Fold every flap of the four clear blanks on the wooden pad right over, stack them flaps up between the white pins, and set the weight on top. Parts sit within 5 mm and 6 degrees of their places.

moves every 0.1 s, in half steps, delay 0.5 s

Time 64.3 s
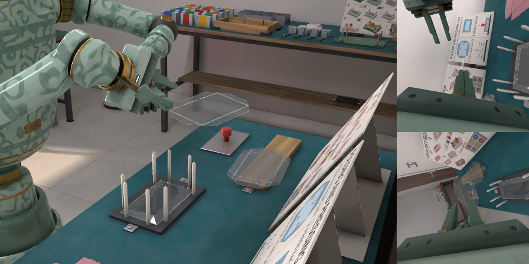C524 R488578467560549563467587465024e391582421 L487594492557511419492599508000e476575605

R507540512527500483500
R507538512527500483500
R507538512527500483500
R507536512527500483500
R507536514527500483500
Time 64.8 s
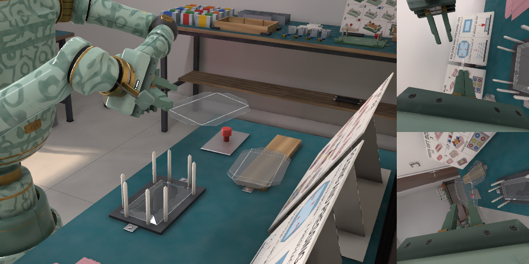C524 R489580467562543566470590470024e390584421 L487594492557511419492599508000e476575605

R513534517525502483500
R528524533517502487500
R542512550510500494500
R551504560
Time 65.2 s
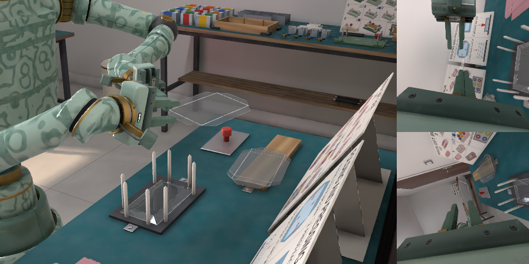C524 R490588470566520573482598489024e386598428 L487594492557511419492599508000e476575605

R549502556
R530500535
hold
R498498500
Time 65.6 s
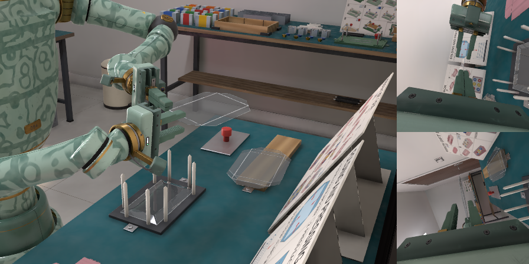C524 R495595475567501574493600504024e387609439 L487594492557511419492599508000e476575605

R498498500500500500476
hold
hold
hold
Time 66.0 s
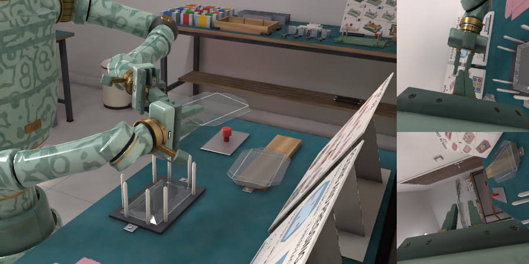C524 R503595484567500574493600505024e395608447 L487594492557511419492599508000e476575605

hold
hold
L498498500500500500520
hold
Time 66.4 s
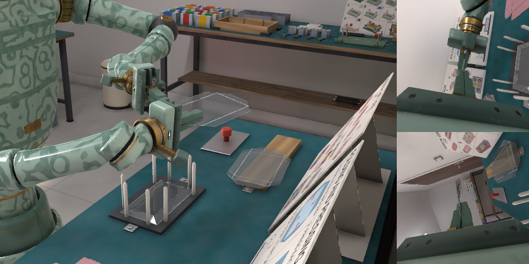C524 R503595484567500574493600505000e395608447 L487594492557511419492599508000e476575605

hold
hold
L501500520498494498500
L504502554496484496500
L516512575498476494500
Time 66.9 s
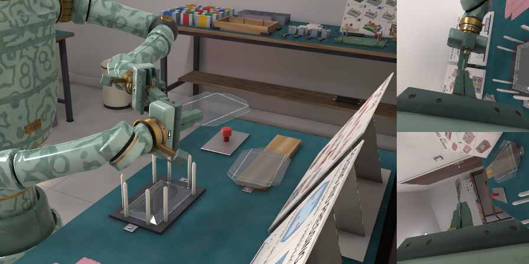C524 R503595484567501574493600505000e395608447 L487594492557511419492599508014e476575605

L532532577500470496500e482528539
L555540566500476498500e486512537
L578538550e492490540
L594526544500496500500e494476542
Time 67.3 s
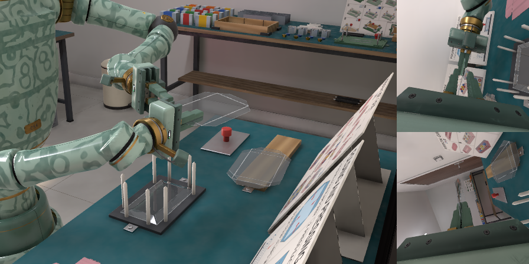C524 R503595484567501574493600505000e395608447 L487594493559511420492599507020e475575606

L600514543e496470536
L596506536e499470526
L591502524
L572488507502500500496
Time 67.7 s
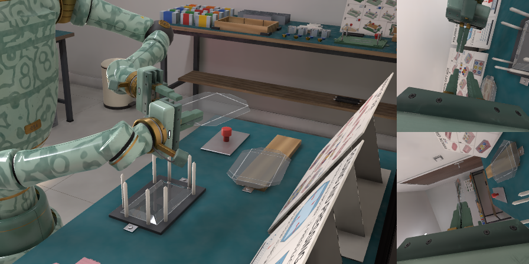C524 R503595484567501574493600505000e395608447 L494600509572508431494600505020e471580615

L539468488
L511456477500500500500
L497460480
L489470482
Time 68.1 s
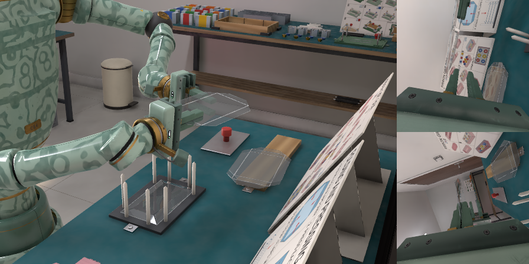C524 R503595484567501574493600505000e395608447 L515604517573508433494600505020e471574622

L485480483
L481492479e507496484
L479502479
L481506483
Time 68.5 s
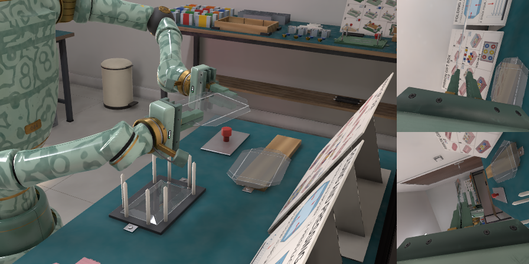C524 R503595484567500574493600505000e395608447 L525598516573508433494600506016e473571620

hold
hold
hold
L498500500500500500484
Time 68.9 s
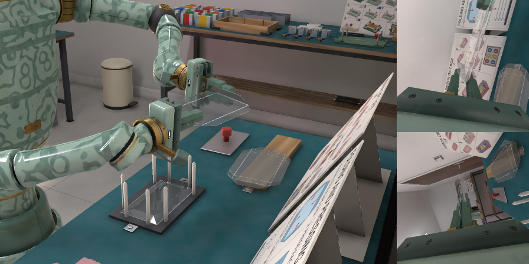C524 R503595484567500574493600506000e395608447 L522594512573508433494600505016e474569618

hold
hold
hold
hold
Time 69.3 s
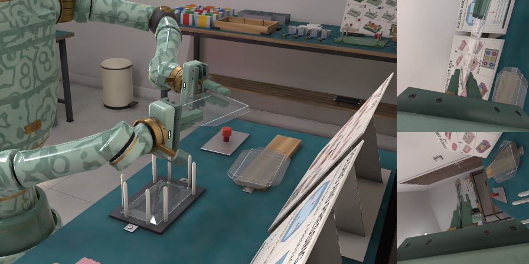C524 R503595484567501574493600505000e396608447 L520595510573508433494600505016e474570616

hold
hold
hold
hold
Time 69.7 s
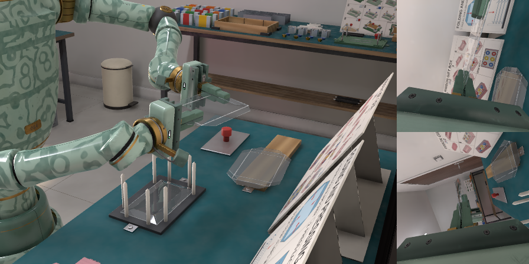C524 R503595484567501574493600505000e396608447 L520595510573508433494600506001e474570616

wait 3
L500498502498500500519
hold
hold
L498498500500500500500
L474496505
L433492517
L403492523e489510525
L391496517e491518512
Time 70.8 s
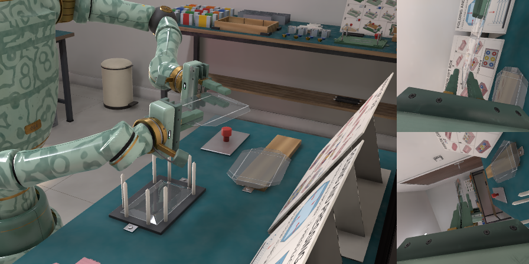C524 R503595484567501574493600505000e396608447 L520595510573508433494600505020e474570616

L408516496
L440544467
L469548445
L487526437
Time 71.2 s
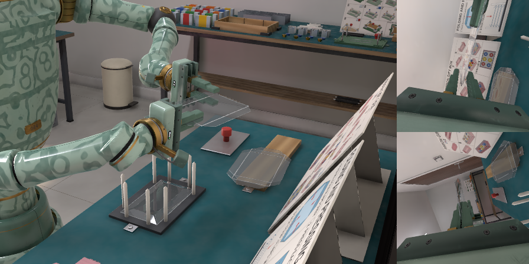C524 R503595484567501574493600505000e395608447 L511594512573508433494600506020e473571618

L493496446500500500496e509508444
L493472468
L493462484
L499464486
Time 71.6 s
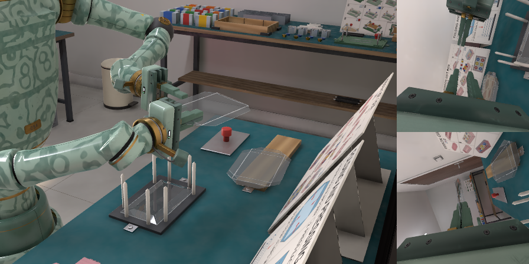C524 R503595484567501574493600505000e395608447 L494600509573508433494600506020e472578616

L507470484
L515480481
L521494479
L529504473e505490478
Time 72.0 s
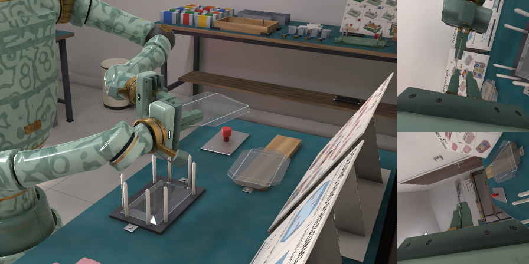C524 R503595484567500574493600505000e396608447 L493598499574508433494600505016e473582604

L525508477e505492480
R498498500
hold
L500500502500500500484
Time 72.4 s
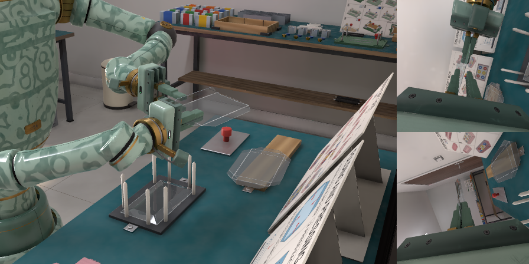C524 R503595484567500574493600506000e396608447 L495593496574508433494600505016e475579602

hold
hold
hold
hold
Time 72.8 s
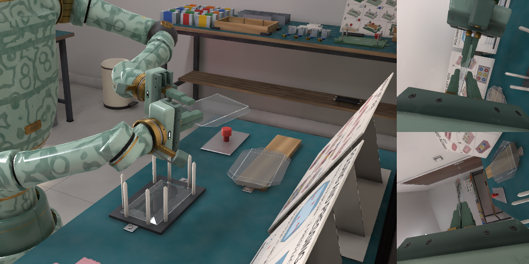C524 R503595484567501574493600505000e395608447 L499595492574508433494600505016e475578598

hold
R498498500500500500520
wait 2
R500500500
R505502476
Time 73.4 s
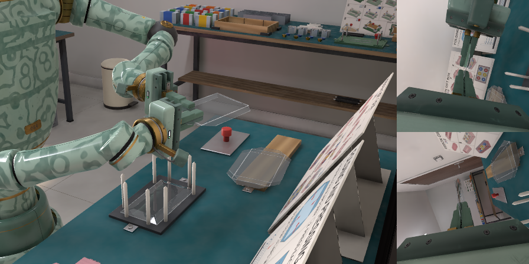C524 R503595484567501574493600505000e396608447 L499595492573508433494600506001e475578598

R513502435
R520506411
R522510413
R519526445
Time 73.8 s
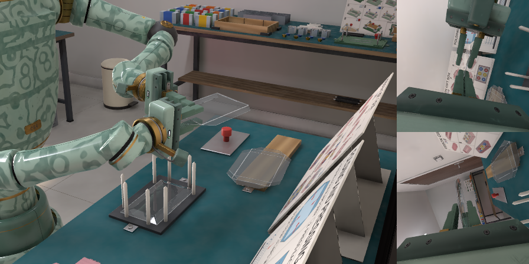C524 R503595484567501574493600505020e395608447 L499595492574508433494600505001e475578598

R518550491
R521548529
R526520551
R526488551500502502496
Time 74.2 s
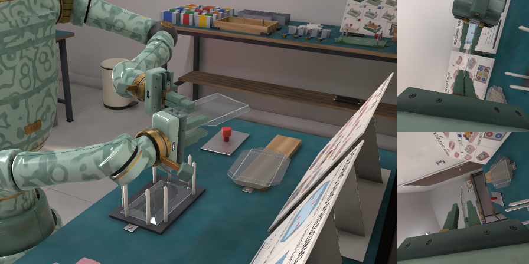C524 R506596470567500574493600505020e398604444 L499595492574508433494600505001e475578598

R520468533
R509462516
R498464508
R489468513
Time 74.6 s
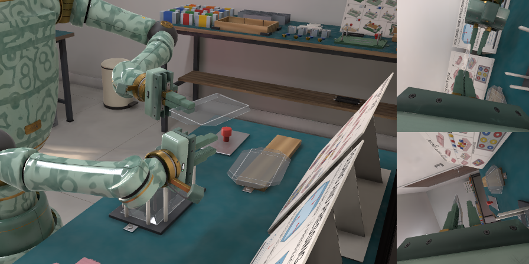C524 R511605469567500574494600505020e404601448 L499595492574508433494600505001e475578598

R483476519
R479488521 L498502498
R477498521
R481502517
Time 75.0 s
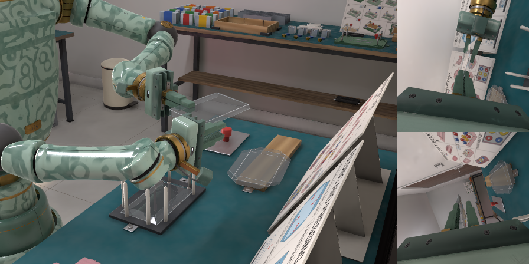C524 R515599475568501574493600506015e407600450 L499594492574507433495600505001e475578598

R490502508
hold
hold
R498500500500500500484
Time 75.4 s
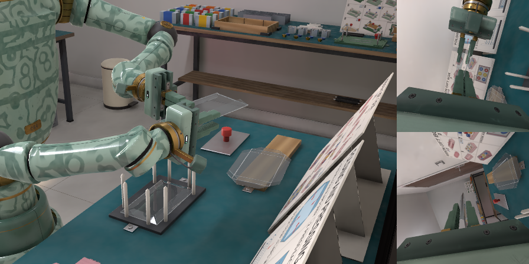C524 R511595479567501574493600505016e404602449 L499595492574508433494600505001e475578598

hold
hold
hold
hold
hold
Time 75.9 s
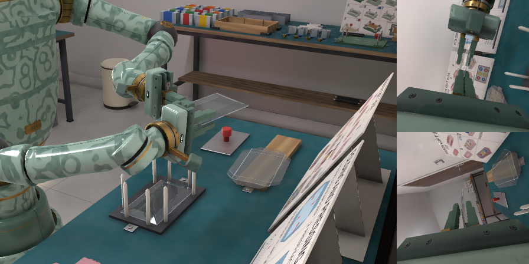C524 R510595481567501574493600506016e401604449 L499595492573508433494600506001e475578598

R500498500500500500500
hold
hold
R498500500
hold
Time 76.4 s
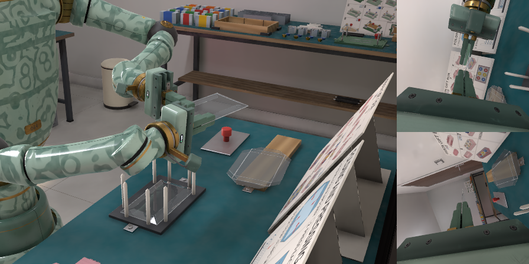C524 R510595481567501574493600505001e401605449 L499595492574508433494600506001e475578598

hold
R500498500500500500519
hold
R498498500
hold
R491500478
R477502439
R468504423
R471508435
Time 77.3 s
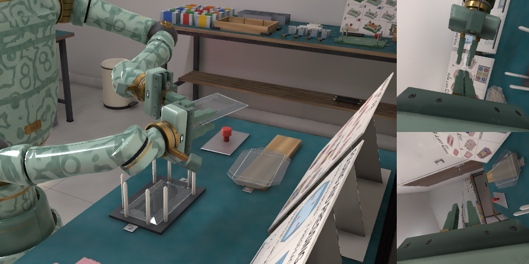C524 R510595481567501574493600505020e401604449 L499595492574508433494600506001e475578598

R470522465
R464546500
R459542532
R458510554
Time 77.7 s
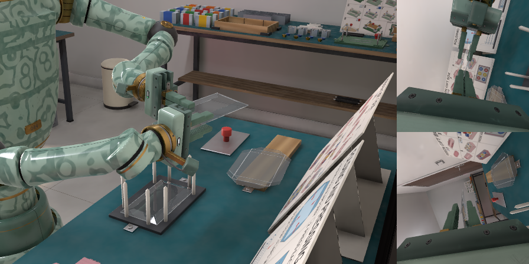C524 R507596474568501574493600505020e399604446 L499595492574508433494600505001e475578598

R466482554500500500496
R478466533
R491462516
R500462510
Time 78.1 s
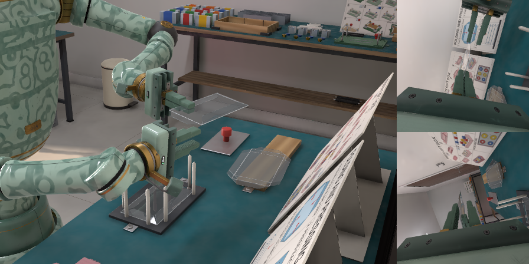C524 R500602466567501574493600505020e393607443 L499595492574508433494600505001e475578598

R509468514
R515480517
R521492525
R528504533
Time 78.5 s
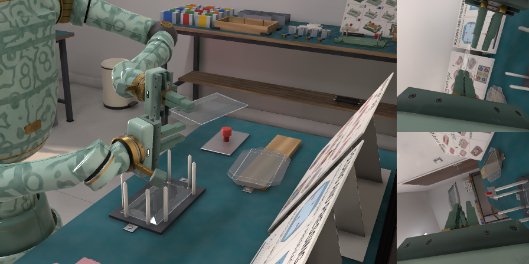C524 R493600476568501574493600505016e385612443 L499595492574508433494600505001e475578598

R523506529
R511502516
R500500504
hold
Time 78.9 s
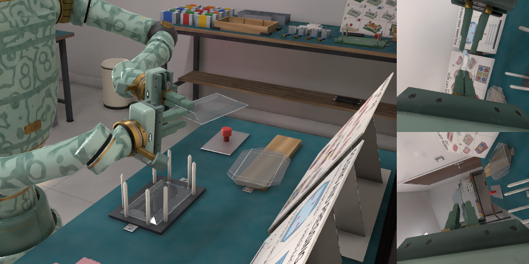C524 R495594479568501574493600505015e388610442 L499595492574508433494600505001e475578598

R498500500500500500484
hold
hold
hold
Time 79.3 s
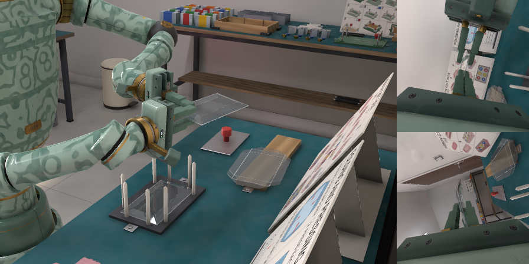C524 R500595484567501574493600505016e392610446 L499595492574508433494600505001e475578598

hold
hold
L500498500500500500529
hold
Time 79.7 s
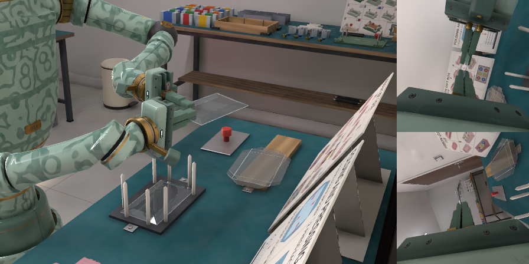C524 R500595484567501574493600505001e392610446 L499595492573508433494600505001e475578598

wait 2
R492498490 L509500520
R475498473 L528498551
R460498458 L545498574e496472578
R452498448 L554498586e490466587
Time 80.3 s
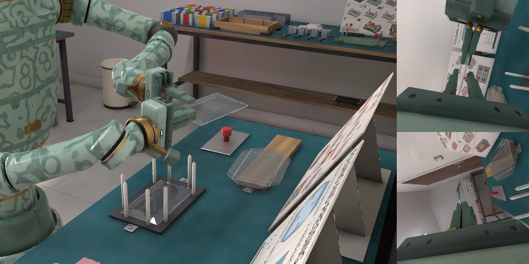C524 R500595484567501574493600505001e392610446 L499595492573508433494600506030e476578598

R454506452496496500500 L558504583e486472581
R463516470490490502500 L560516575e483482567
R471524485486486505500 L550536548502496506500e489496531
R473526489484486505500 L524558507509486516500
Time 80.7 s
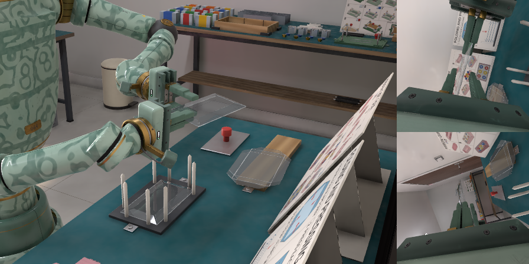C524 R497595481568501574493600505001e390611444 L502595497574508433494600506030e475577604

R473528487484486507500 L507572480515478521497
R471528485484486507500 L501576472517476523500
R473526489484486505500 L501578474515476525500e509526432
R473526489482486505500 L499578474515476525500e507526428
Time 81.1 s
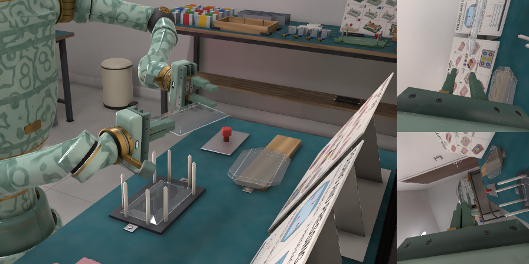C524 R488596472565504576492600502001e382610437 L515596515574508433494600506030e472571621

R473528489482486507500 L499576474517476525500e503528428
R471528487484486507500 L499576474517478525497e497528428
R477518489488490505500 L497556480511482518500e495520444
R490508494 L496526492504492508500e497510472
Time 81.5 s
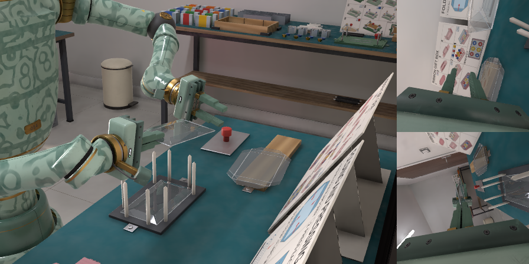C524 R482603469557516581488599489001e380607433 L519611513579524444479597512030e474575613

R496502502498498500500
hold
hold
R500498500
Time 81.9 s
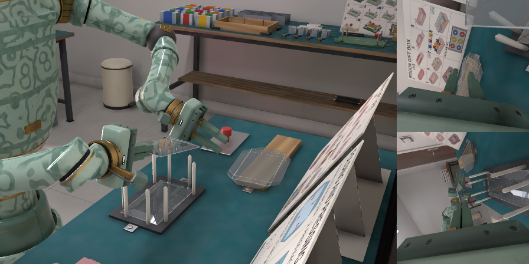C524 R476609467547528583486596476001e379604429 L519628508581545462459589518024e474581597

hold
R500496502
hold
hold
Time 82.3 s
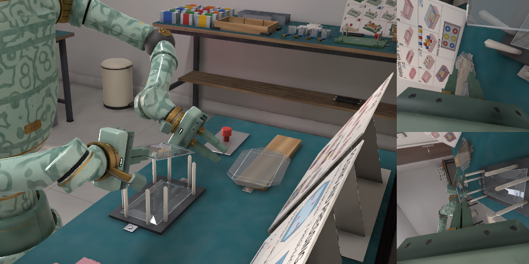C524 R475610466545531584485595473001e379603428 L519631507581548466455588518024e474583594

hold
R502514498 L500524500
R502532498 L502548500500498500500
R502548498 L504552498
R500558500 L506540496
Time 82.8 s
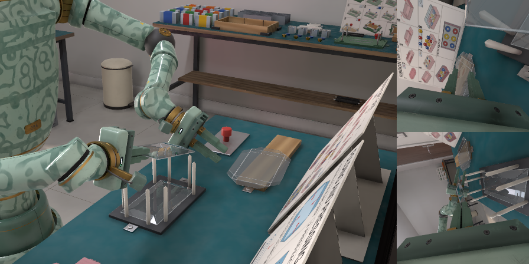C524 R475610466545531584485595473001e379603428 L519631507581548466455588518024e474583594

R498566502500498500500 L512526495
R498570502 L518512493
R500562504 L520504493
R502544504 L516500493
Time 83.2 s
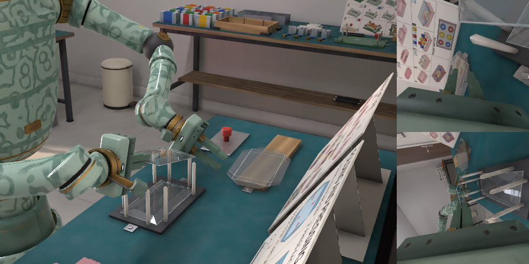C524 R476614466545531584485595473001e379604430 L519638506581548467455588518024e473585593

R500522504
hold
hold
R500500500 L500500500
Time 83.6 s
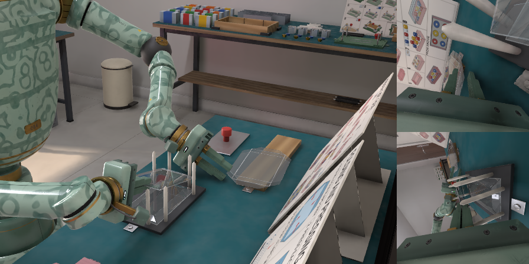C524 R476629466544531584486595473001e380608434 L523643505581548467455588518024e471588590

L500500500
R500500500500500500519
L498494500500500498500
R498498500500500500523 L498490500498500494500
L500488502498500492500
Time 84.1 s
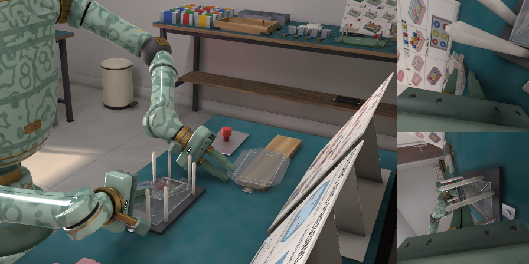C524 R476633467545531584486595473001e381609436 L524643504581548467455588518024e471587588

R498498500500500500520 L500490502498500492476
R498498498 L500494500
R498500496
R493500488
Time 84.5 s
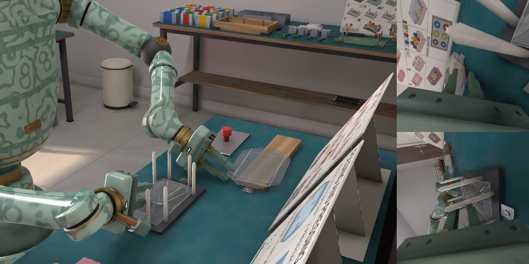C524 R476633467545531584486595473034e381609436 L524642504582547467456588518024e471588588

R487498479
R483498469
R480498463 L498498500498500498500
R476494459 L500490500493500488500e500502500
